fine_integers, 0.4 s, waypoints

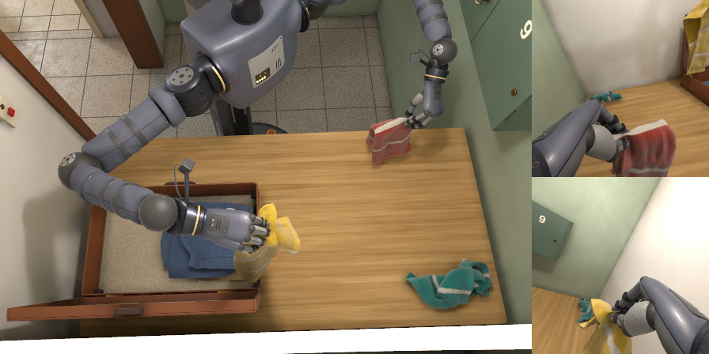R 468 -338 541, 35 45 -82, 75 40 53, 0, tips 18 36 124, 22 50 126, 5 49 126, -13 47 122, -28 49 109. L 479 256 264, -13 -47 -87, -86 49 -14, 3, tips 14 -33 124, 22 -50 126, 2 -53 128, -13 -44 120, -28 -49 109. Base. Camera 638 -463 1402, -27 23 -94, 68 73 -2
46776,-33818,54140,14188,25464,8981,0,1784,3635,12436,2183,5025,12567,484,4907,12611,-1256,4725,12167,-2781,4858,10928,47942,25561,26392,13311,-23986,5051,329,1382,-3308,12445,2181,-5014,12563,247,-5260,12770,-1250,-4380,12039,-2752,-4883,10932,0,0,0

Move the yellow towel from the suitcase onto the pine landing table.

47422,-30127,50663,10903,27783,8434,0,2214,8063,9791,1801,2329,11064,500,3463,11747,-1251,4677,12156,-2777,4930,10926,47897,25557,26433,13328,-23972,5061,0,2123,-7974,9854,1738,-2287,11068,533,-3534,11728,-1155,-4183,11871,-2770,-4955,10930,2,0,4
